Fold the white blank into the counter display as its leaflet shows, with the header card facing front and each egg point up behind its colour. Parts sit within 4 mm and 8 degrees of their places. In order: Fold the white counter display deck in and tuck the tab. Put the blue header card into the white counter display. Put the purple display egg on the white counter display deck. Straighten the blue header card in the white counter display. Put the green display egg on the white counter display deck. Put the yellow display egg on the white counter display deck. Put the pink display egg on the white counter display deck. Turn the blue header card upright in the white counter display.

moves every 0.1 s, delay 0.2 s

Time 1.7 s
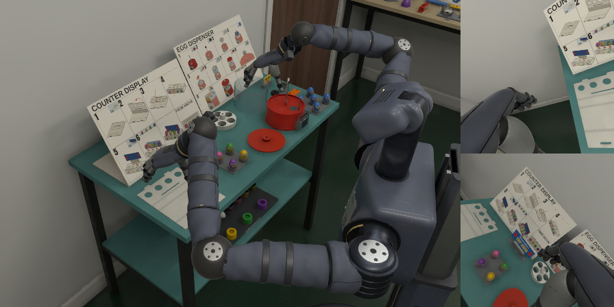C538 R531700585500600500404500529096t515488623i521606624m504606625r487607622l472604602e633667584 L462717490500600500596500471096t515512623i521394624m504394625r487393622l472396602e494698408

hold
B500500503
B501500511
B502500523
R498500499 L499500498 B503500535
R498500498 B504500546
L499500498 B505500555
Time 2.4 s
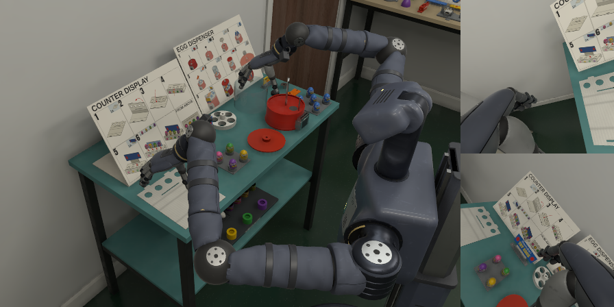C538 R525700582500600500403500525096t515488623i521606624m504606625r487607622l472604602e628668584 L460717484500600500597500475096t515512623i521394624m504394625r487393622l472396602e495698405

B506500562
R499499499 L500500499 B507500568
B507500573
B507500577
B507501579
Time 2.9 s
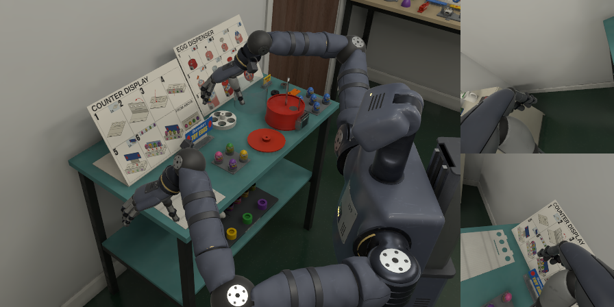C538 R494700559500600500400500502096t515488623i521606624m504606625r487607622l472604602e597667586 L454717449500600500600500498096t515512623i521394624m504394625r487393622l472396602e505698382

R501500499 L501500499 B507501579
B507501576
B507500571
B506500566
B506500560
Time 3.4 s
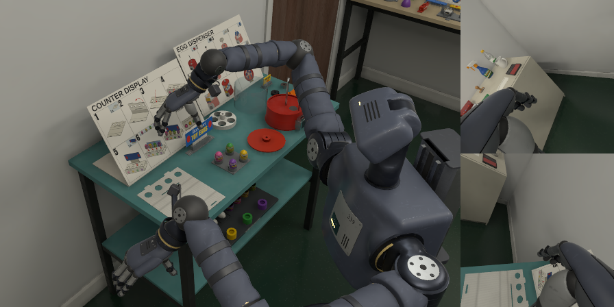C538 R465700521500600500404500473096t515488623i521606624m504606625r487607622l472604602e555667577 L458717404500600500596500527096t515512623i521394624m504394625r487393622l472396602e527699355

R501499501 B505500552
L500499501 B504500542
B503500531
R501500502 L500499502 B502500519
B501500508
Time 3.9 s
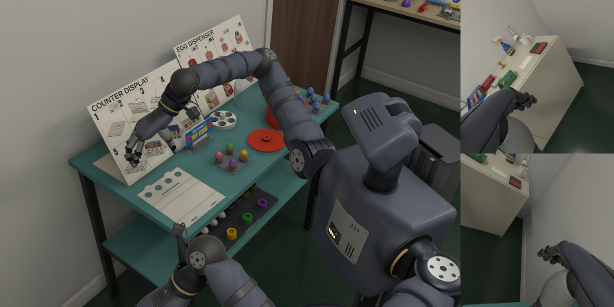C538 R451700492500600500411500455096t515488623i521606624m504606625r487607622l472604602e527667563 L468717376500600500589500545096t515512623i521394624m504394625r487393622l472396602e547699340

R501500502 L500500502 B506500501
B516500498
B528500497
L496503497 B539500496
R496502498 B549500496
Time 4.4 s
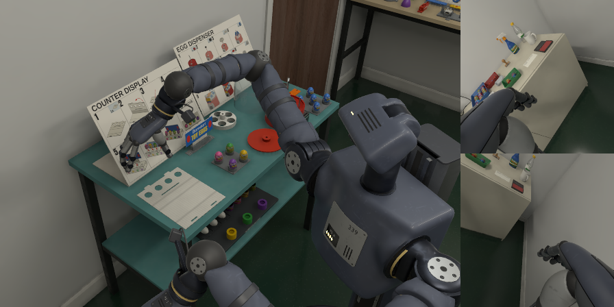C538 R446699487500600500412500453096t515488623i521606624m504606625r487607622l472604602e518668557 L464716371500600500588501547096t515512623i521394624m504394625r487393622l472396602e544699335

B557500495
B562500494
B564500493
B564500494
B561500494
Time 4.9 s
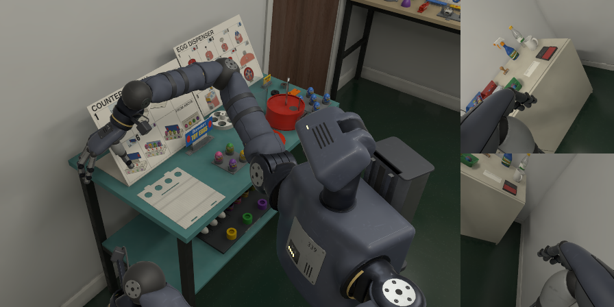C538 R421700476500600500411500455096t515488623i521606624m504606625r487607622l472604602e498668547 L438717360500600500589500545096t515512623i521394624m504394625r487393622l472396602e521699325

B556500494
B549500494
B540500496
B529500497
B517500498
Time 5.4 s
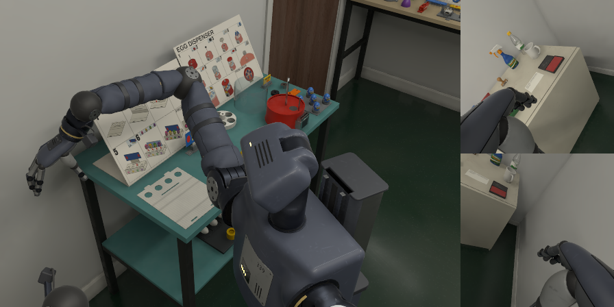C538 R393700465500600500410500456096t515488623i521606624m504606625r487607622l472604602e469667533 L406717348500600500590500543096t515512623i521394624m504394625r487393622l472396602e486699310

hold
B500500495
B499500488
B499500480
B499500473
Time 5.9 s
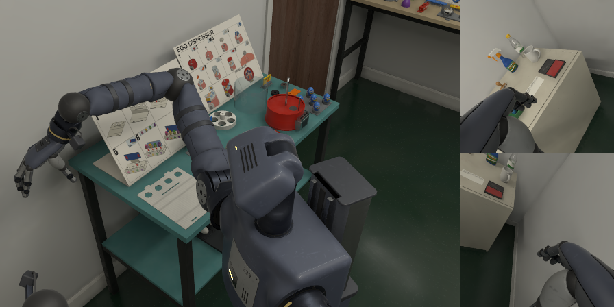C538 R390700465500600500409500458096t515488623i521606624m504606625r487607622l472604602e466667532 L402717349500600500591500542096t515512623i521394624m504394625r487393622l472396602e482699309

R500500501 L499500501 B500500466
B500500460
R501500501 B500500453
L500500501 B500500447
R500500501 B500500441
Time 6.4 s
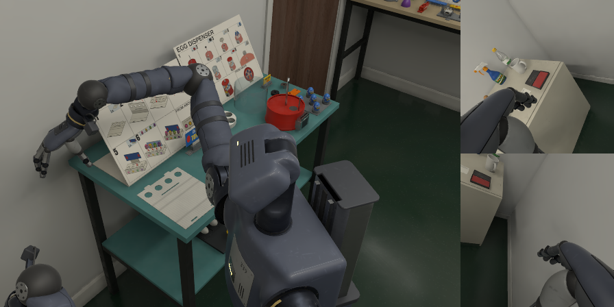C538 R397700483500600500405500469096t515488623i521606624m504606625r487607622l472604602e479668539 L395717366500600500595500531096t515512623i521394624m504394625r487393622l472396602e470698316

L500500501 B500500437
B500500432
B499500428
R501500500 B499500424
B500500422
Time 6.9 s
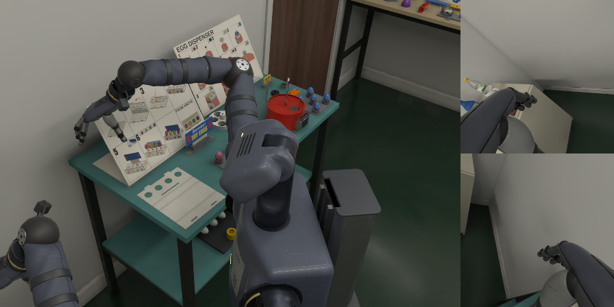C538 R416700515500600500400500493096t515488623i521606624m504606625r487607622l472604602e508668549 L386717401500600500600500507096t515512623i521394624m504394625r487393622l472396602e448698334

B500500419
L500500500 B500500418
R501499500 B500500417
B500500416
B499500416
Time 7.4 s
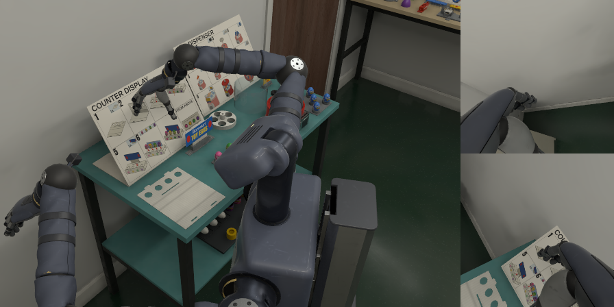C538 R450700547500600500403500523096t515488623i521606624m504606625r487607622l472604602e548668553 L387717448500600500597500477096t515512623i521394624m504394625r487393622l472396602e427698364

B499500417
B500500419
B500500421
B500500424
B500500427
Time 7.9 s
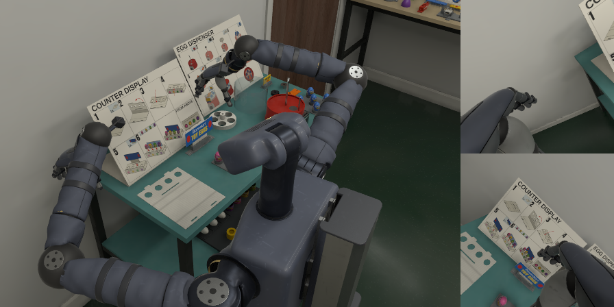C538 R499700569500600500416500554096t515488623i521606624m504606625r487607622l472604602e596668539 L406717497500600500584500446096t515512623i521394624m504394625r487393622l472396602e414698409

B500500431
R499500499 B500500436
B500500442
B499500447
B499500453
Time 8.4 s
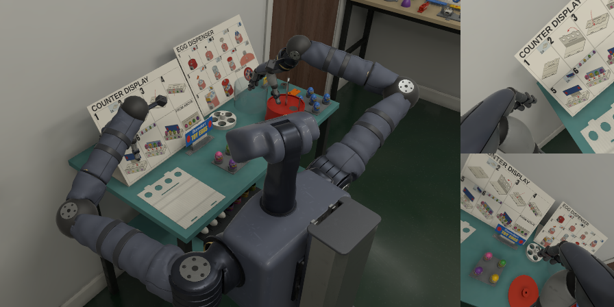C538 R534700574500600500431500572096t515488623i521606624m504606625r487607622l472604602e620668524 L428717525500600500569500428096t515512623i521394624m504394625r487393622l472396602e415698435

B500500459
L499500499 B500500465
R498500500 B500500472
B500500480
R499499500 B500500487
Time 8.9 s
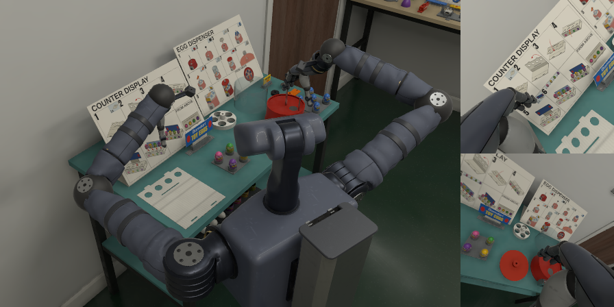C538 R559700572500600500443500582096t515488623i521606624m504606625r487607622l472604602e637668509 L446717541500600500557500417096t515512623i521394624m504394625r487393622l472396602e419698456

R499499500 L498500499
R499500500
hold
hold
hold
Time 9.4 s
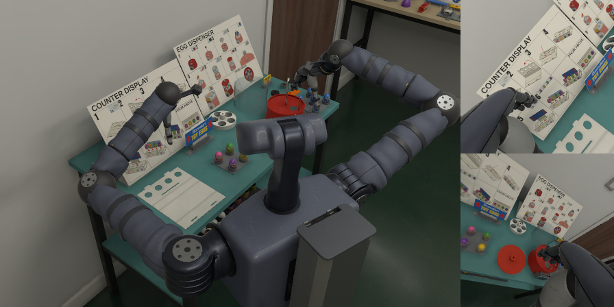C538 R563700571500600500446500584096t515488623i521606624m504606625r487607622l472604602e640668504 L450717544500600500554500416096t515512623i521394624m504394625r487393622l472396602e421699460

hold
Lt511493502i500495498m500498500
Lt543468499i502485493m500490498r499495498l499499499
Lt559437483i504470481m500476494r498486495l496494496
Lt545415463i505471479m500462483r497472485l492488490
Lt501414453i504477479m500466480r496470480l491485487
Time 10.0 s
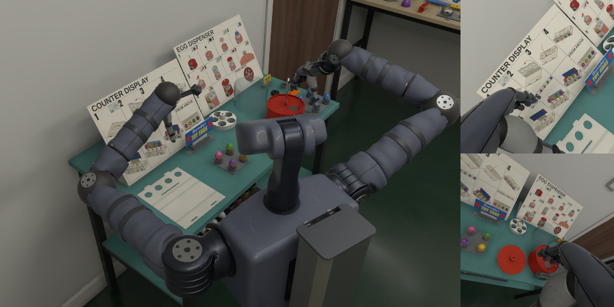C538 R563700571500600500446500584096t515488623i521606624m504606625r487607622l472604602e640668504 L449717544500600500554500416094t544495625i522384620m504387624r487390621l472396602e421699460

Lt483444467i502490489m500483488l492487488
Li501495494m501492492r498490491
Lt489492497m501496496r499496495
Lt493496499l499498497
Ri499500500m500496500 Ll499498497
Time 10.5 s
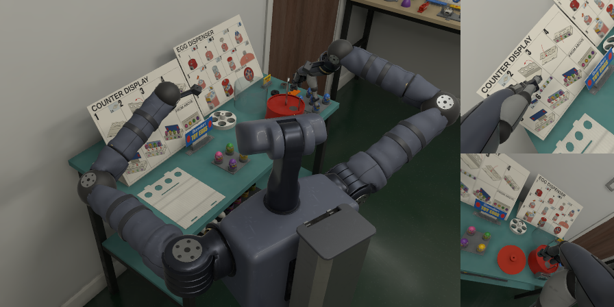C538 R563700571500600500446500584096t515488623i521606624m504606625r487607622l472604602e640668504 L449717544500600500554500416030t560399576i526360601m505348604r482356599l461379588e421699460

Ri497500500m500476497r500484501l500495502 Lt498499499
Ri496500500m501449480r500456492l502471507 Lt501500499i500497496r500499500
Ri495500500m502445456r502438465l506442491 Lt500500499
Rm502466457r503452448l507442463
Rm501488473r502479458l505467455
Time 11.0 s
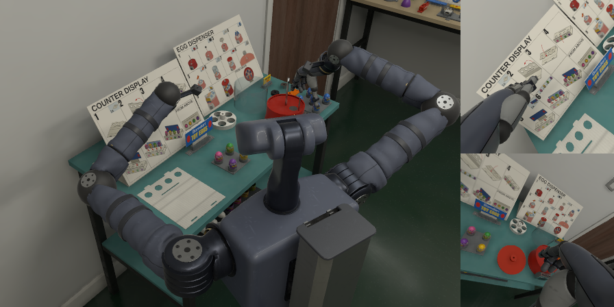C538 R563700571500600500446500584083t515488623i518605624m505566614r487574619l473585608e640668504 L449717544500600500554500416028t556396574i526360601m505347602r482355597l460380588e421699460

Rl501493467
Rm500499495r500500495l500500489
Rr500500498l501500498
Rr500500498l501500498
Rr500500498
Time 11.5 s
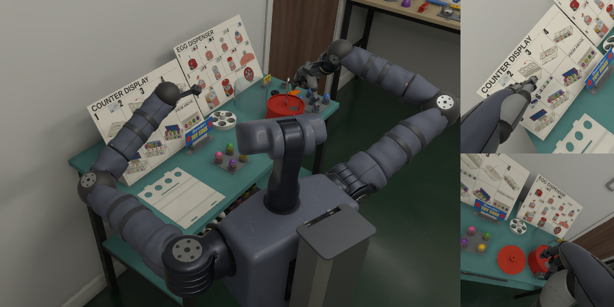C538 R563700571500600500446500584072t515488623i515605624m506544575r490540569l479538562e640668504 L449717544500600500554500416028t555396574i526359601m505347602r482355597l460379588e421699460

Rr500500498
Rr500500498l500500499
hold
hold
hold
Rr500501500
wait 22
Ll500498497
Ll500497496
hold
hold
Ll499499498
hold
hold
Ll500497497
hold
hold
hold
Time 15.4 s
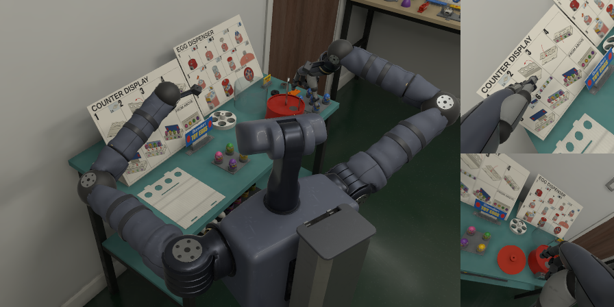C538 R563700571500600500446500584072t515488623i515605624m506544575r490540566l479539560e640668504 L449717544500600500554500416028t555396574i526359600m505347602r482355597l460378587e421699460

hold
Ll500501501
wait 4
R502501500
R506504500499500501500
R511508501499500502500e509524503
R513512501498499503500e511536506
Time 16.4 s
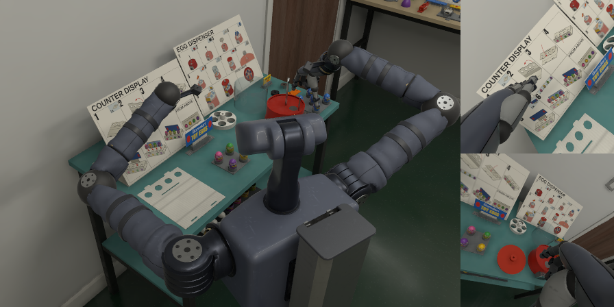C538 R564700571500600500446500584072t515488623i515605624m506544575r490540566l479539560e640668504 L449717544500600500554500416028t555396574i526359600m505347602r482355597l460377585e421699460

R512516500497498503500e509541508
R506519500497497502500e504544512
R498520500498495502500e498546517
R491519499498494502500e493545519
R486516498499493501500e489539521
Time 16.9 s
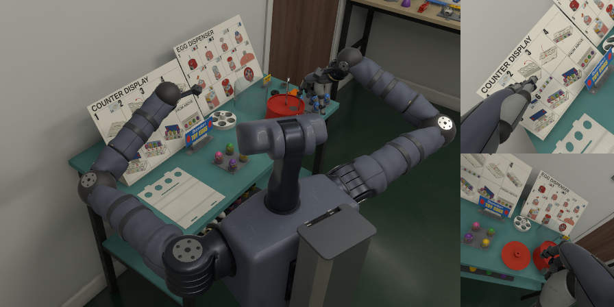C538 R569708572495600495443501582072t515488623i515605624m506544575r490540566l479539560e645687508 L450717544500600500554500416028t555396574i526359600m505347602r482355597l460377585e421699460

R485512497499493500500e486531519
R486506498500494500500e487521515
R491503498500496500500e492512509
R496502499e496505504
Re499502501
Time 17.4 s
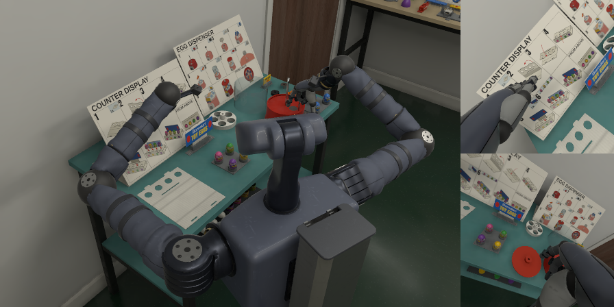C538 R561715571494600493433501574072t515488623i515605624m506544575r490540566l479539560e638707518 L449717544500600500554500416029t555396574i526359600m505347602r482355597l460377585e421699460

hold
hold
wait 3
Li500500499
R496500498500498500500t500505502i500489502 L500501498500501500500
R485502494501493500500t500512501i500483498 L500506491501505499500i500500499
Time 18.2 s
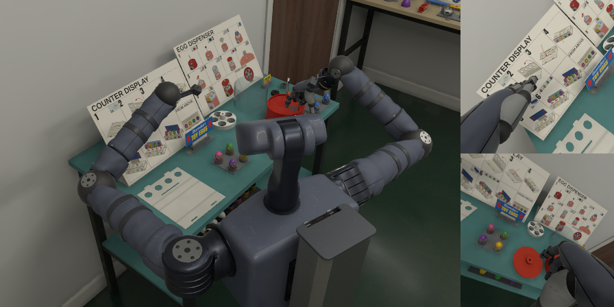C538 R561715571494600493433501574072t515488623i515605624m506544575r490540566l479539560e638708519 L449717544500600500554500416029t555396574i526359600m505347602r482355597l460377585e421699460

R473506490501488500500i500484496 L501510484502509499500i501496495
R461509486501485500500t500511499i500488488 L500514479502511499500
R454510483501484500500t500510494i501488485 L501516476502512499500
R452511482501484500500t500512487i501489488 L501518473502512498500
R453511482501484500500t500511484i501490494 L502519471502513498500i500497496
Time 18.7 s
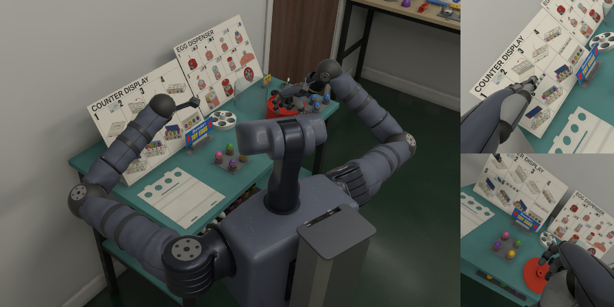C538 R548718566495600493420500560046t515502624i515583617m506544575r490540566l479539560e630715525 L450722537501600502542502409028t555396574i527360601m505347602r482355597l460377585e416703454

R453512483501483501500t501511488i501492499 L502519471503513498500
R453513483501483501500t501512494 L502519472503513498500
R453513484501484501500t501508499i500499500 L502520472502513499500
R453514484501484500500t500505498i501493497m500500498r500500498l500500499 L501521472502513499500e489511464
R453514484501483500500t500500499i500499500m500500499r500500499l500501500 L502521472502512498500
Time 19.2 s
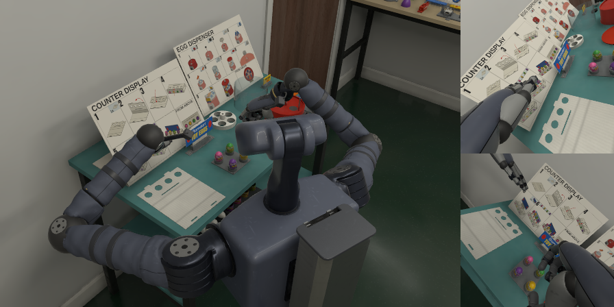C538 R522725556497600493405499533020t516521607i517569608m506544575r490540566l479539560e610725536 L451732521505600507519506402028t555396574i526360601m505347602r482355597l460377585e406714437

R453514484501483501500t500500499m500500501 L502521472502512498500
R454516484501484501500t500502499i500499500m500500501 L502521473502513498500
R454517485501484501500t500500501i500501500r500500501 L502522473502513498500
R454517486501483501500t500500501l500499500 L502522474502513498500
R454518486501484501500t501501501 L502522474502513499500
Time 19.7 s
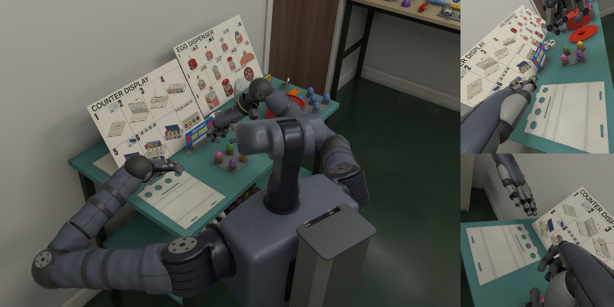C538 R496733547498600494400499502015t517525606i517567607m506544574r490540565l479540560e587730541 L453744506509599510495510401028t555396574i526360601m505347602r482355597l460377585e402720416

R454519486502484501500 L502523474502512499500
R455520487502484501500 L503524475502512498500
R456521488501484501500 L503524475503513498500
R456523489501483501500 L502524476503513498500
R457525490501483501500 L502525477502513498500
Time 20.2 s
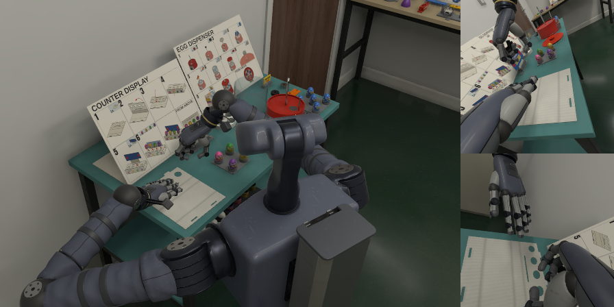C538 R471744540499600496404498471015t517526607i517568607m506544574r490540566l478539560e564733540 L454756492514598511471515405028t555396574i526359601m505347602r482355597l460377585e402722396

R458527491501484501500 L503526479502512499500
R460530493502484501500 L503526483502511499500
R463532496502484501500 L503524487502511499500
R470533499501485501500 L503521490502511499500
R478530502501487501500e469486485 L503518493502510499500
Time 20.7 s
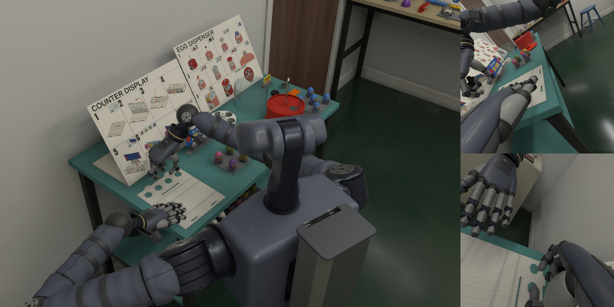C538 R446761535500600497420498439015t517526607i517568607m506544574r490540566l478539560e536731530 L456771481520597512449521416028t555396574i526359601m505347602r482355597l460377585e404721383

R486524503501487501500e474482488 L503515497502510499500
R493515504501489501500e479483490 L502511499501509499500
R497507503501494501500e489491495 L501505500501506499500
hold
L501500500
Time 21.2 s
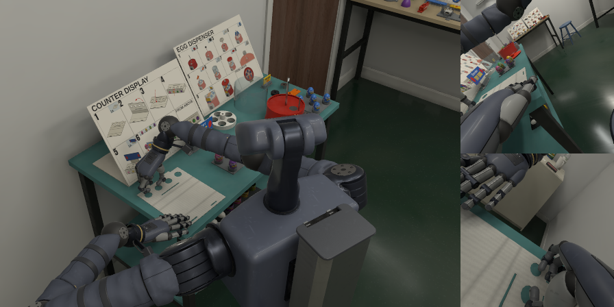C538 R439772536500600498434498425015t517526607i517568607m506544574r490540566l478539560e524724524 L458778479524596511437524426028t555396574i526359601m505347602r482355597l460377585e405724383

hold
hold
R500502499 L500504498499499500500
R500503499 L501509497
R501504499e501499502 L501512498
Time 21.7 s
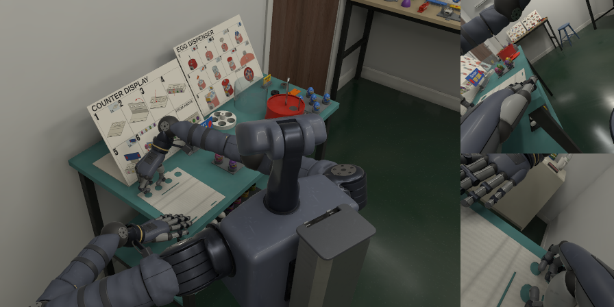C538 R439772536499600499435498424015t517526607i517568607m506544574r490540566l478539560e523724524 L458778479524596512437525427028t555396574i526359601m505347602r482355597l460377585e405724383

R500504498500499500500e501497501 L500513499
R500503499e500497501 L499513499
R500503499 L499512498m499501501
L499510498499500501500i500498497
R500502500 Li500499498m499504505r500504504
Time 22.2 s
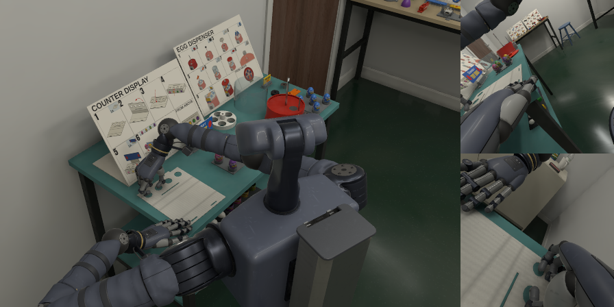C538 R439774535499600499435499424015t517526607i517568607m506544574r490540566l478539560e523723525 L458784478525596513438526426031t555396574i526358598m505344598r483352594l460377585e405726383

Li500499498r500505505
Lr500505506
Li500499497m498506507r499504505
Li501499497m498507508r499506507
R500500501 Li501499497r499505506
R500500502 Li501500497m498508509r499506507
Li500499496
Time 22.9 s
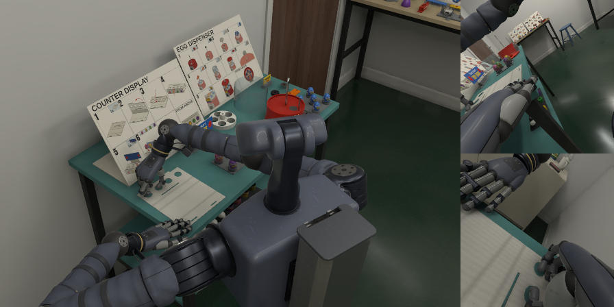C538 R439774535499600499435498424015t517526607i517568607m506544574r490540566l478539560e524724524 L458785478525596515438528427031t555396574i527357597m505344598r482352594l460377585e406726382

Lm498508510r500506507
Li500500501m498509510r500507508
Li500499501m498510511
R499502500 Li500501502m498508509r500508509
R499505500 Lm498510510r500508509
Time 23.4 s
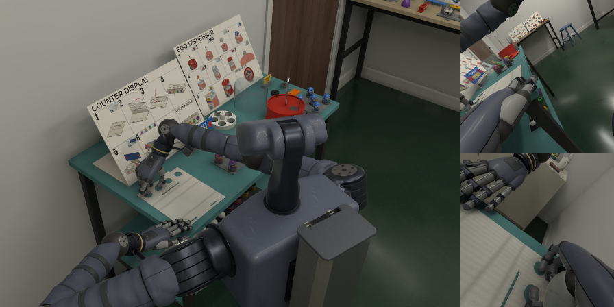C538 R439774535499600499435498424015t517526607i517568607m506544574r490540566l478539560e523723524 L458784478525596515437528427032t555396574i527356594m504344599r482353594l460377585e406726382

R499505501 Li500501501m498510511r500508509
R499503501 Lm498511511r500509510
Lm499511512r500509510
Rt499499500 Lm499512512r500509510
Lr500509510
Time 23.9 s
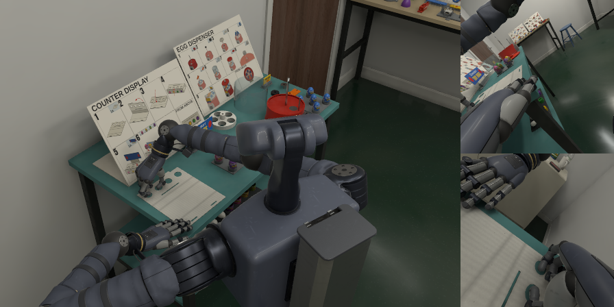C538 R439775535499600499435498424015t518526606i517568607m506544574r490540566l478539560e523723524 L458784478525596516438528427030t555396574i527357597m504345601r482354596l460377585e406726382

Rt500505500i501495500 Lr500509509
Rt500505500 Lr500509509
hold
Ri500496500
Ri500496500 Lm499511511
Rt500502500i500496500
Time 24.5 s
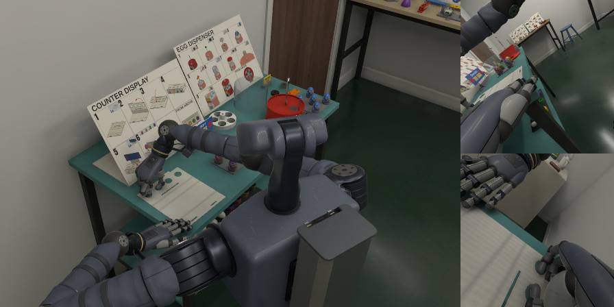C538 R439775535499600499435498424008t517530606i518562607m506544574r490540566l478539560e523723524 L458784479525595516438529427030t555396574i527357597m504346601r482355597l460377585e406726382

Rt500500499i500499500
Rt501506497i501494497m500500498r500500498l501501498
Rt501511495i502489494m500500497r500500497 Lm499512511r501509509
Rt502513494i503488493m500500497l501501497
R500500501501500501500t502514494i503486493m500500497r500500497e505499505
R500498500502500502500m500500497r500500497l500500498e511499509 Lm498512512
R501492499504500505500m500500497r500500497l500500498
R502486499508500509500m500500497r500500497l500500498
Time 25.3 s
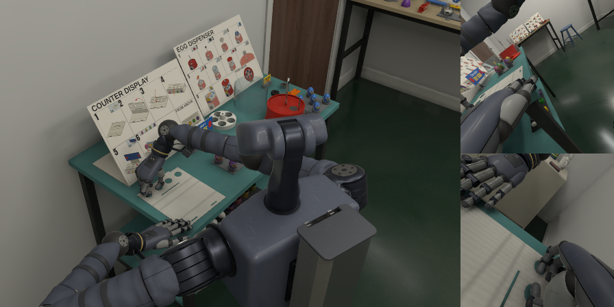C538 R439775536498600499435498424007t518531606i520562608m506544571r490540563l479540557e523723524 L458784479525595516438529427030t555396574i527357597m505347601r483355597l460377585e406726382

R503481498510500512500 Lr500509509
R504478497511499513500m500500497r500501497l500501498
R505476495512499514500
R507475494512499515500m500500497r500501498l500501498
R509475492512499515500
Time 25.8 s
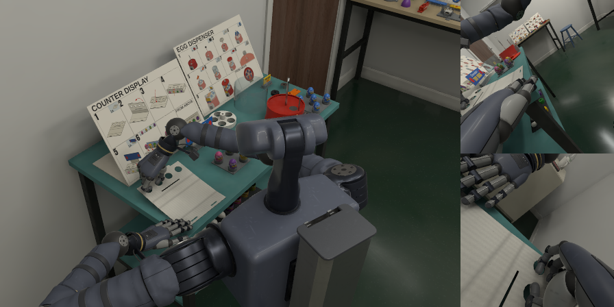C538 R439767536481597514435499424007t519531607i520562609m506544566r490540559l479540554e537726533 L458784479525595516438529427030t555396574i527357597m505347602r483355597l460377585e406726382

R511475491512500514500m500501498r500501498l500501498
R512476490512500514500e530499510
R513478489512499514500e529500508 Lr500509508
R514480488512499514500r499501500e528503505
R515482487512499514500
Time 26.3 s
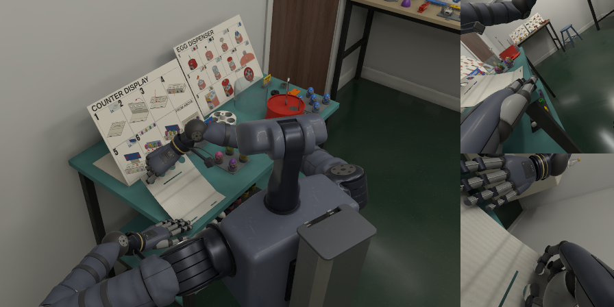C538 R444752531454580538435499424007t519531607i520562609m506545563r490542556l478542551e558727541 L458784479525595516438529427030t555396574i527357597m505347602r483355597l460377585e406726382

R515484487512499514500 Lr500510509
R515487487512500513500 Lr500510510
R511491490509500509500
R505496495504499504500 Lr500510510
Lm498512512
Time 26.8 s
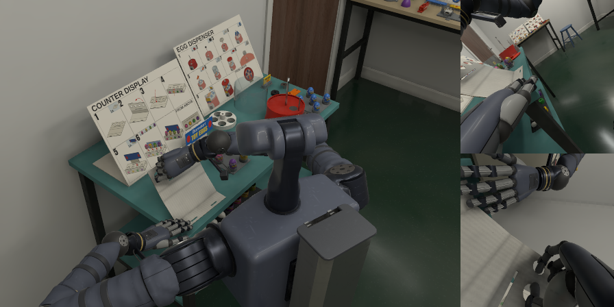C538 R451741525436555553436499423007t519531607i520562609m506545563r490543556l478542551e570732541 L458784479525595516437529427030t555396574i527357597m504347602r482356597l460377585e406726382

hold
hold
hold
R493507507495500494500 L498505497
R486514513490500488500 L499501498
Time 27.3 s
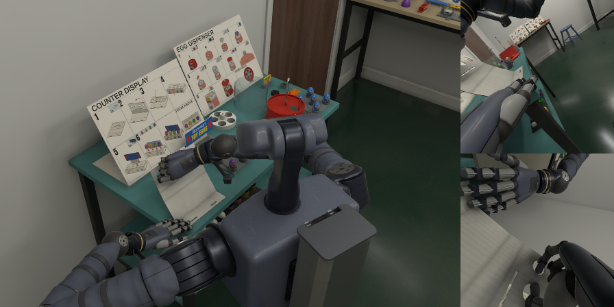C538 R452741524434553554437499423007t519531607i520562609m506545563r490543556l478542551e571733541 L458784479525595516438529427030t555396574i527357597m504347602r482356598l460377585e406726382

R483518515488500485500 L499498500m498511510r501509509
R484518513488500485500 L500495501m499510509
R486518512488500486500 L500492500m499509508r501506506
R488519511488500486500 L499488500r501505505
R488521510488500485500 L494486503498498502500m499502502
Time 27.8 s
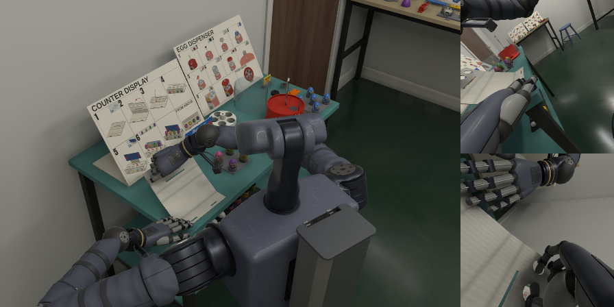C538 R444750531450577540436499423007t519531607i520562609m506545563r490543556l478542551e559726541 L458780479524596513437526427026t555396574i527357597m503354610r482363605l460377585e405725383

R489522509488500485500 L488485507500497502500m500496497r500494494
R490523509488500486500 L483490512501496502500m501492493r500493493e497493503
R492523508488500486500 L480496516501495502500m502492492r499492492
R493524506488500486500 L482501516501495502500m501494493r499495495
R494524505488500486500 L486504514501496502500
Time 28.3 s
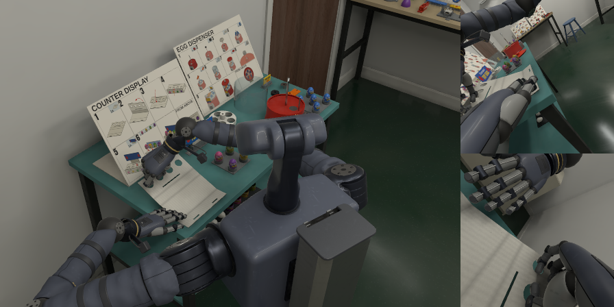C538 R440763535475595519436498423007t518531607i521561609m506545563r490543556l478542551e543725536 L451775484520597514441524423028t555396574i527357597m504350606r483358601l460377585e404723385

R496523503489500486500 L490506510502497502500
R499520501490500488500e468491482 L494508506m500499499
R500514500494500492500t501513493i500486491e479490487 L497508502501499501500
R500506501498501496500 L499507501
R501503501t502511494i501487492 L500504500
